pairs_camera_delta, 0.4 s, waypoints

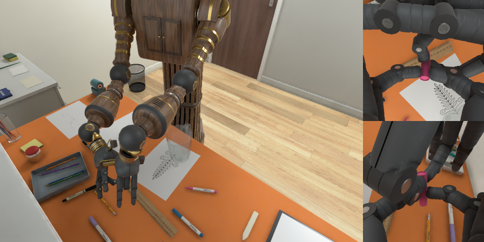R -212 218 756, 62 75 -23, -51 16 -84, 5, tips 0 -13 128, 23 86 141, 0 10 130, -23 86 141. L -207 208 751, -29 69 67, -29 -73 62, 8, tips 0 15 129, 23 -88 141, 0 -10 130, -23 -88 141. Camera 802, 0 -75 -66

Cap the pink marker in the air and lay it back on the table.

R: position x=+0 y=+0 z=+0 grip=-5 thumb thumb_x=+0 thumb_y=+13 thumb_z=-9 index index_x=+0 index_y=-7 index_z=+3 middle middle_x=+0 middle_y=-23 middle_z=-16 ring ring_x=+0 ring_y=-7 ring_z=+3 | L: position x=+0 y=+0 z=+0 grip=+7 thumb thumb_x=+0 thumb_y=+3 thumb_z=+0 index index_x=+0 index_y=+0 index_z=+0 middle middle_x=+0 middle_y=-3 middle_z=+0 ring ring_x=+0 ring_y=+0 ring_z=+0
